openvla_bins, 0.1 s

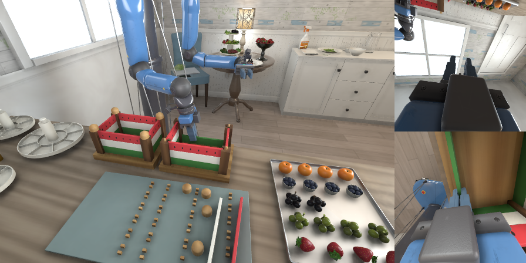R -17 24 811, 20 83 52, -23 55 -80, 7. L 257 -286 964, -2 57 -82, 100 0 -2, 24. Base. Camera 539, -1 -82 -57

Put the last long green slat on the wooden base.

128 128 128 128 128 128 54 128 128 128 128 128 128 64 128 128 128
